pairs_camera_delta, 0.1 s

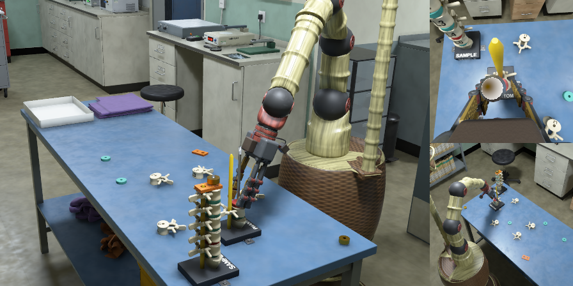R 67 147 1434, -37 92 13, -50 -32 81, 48. Base. Camera 749, 2 -94 -35

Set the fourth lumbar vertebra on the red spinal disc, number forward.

position x=+5 y=-3 z=+2 | base forward=+0 left=+0 turn_left=+0.0
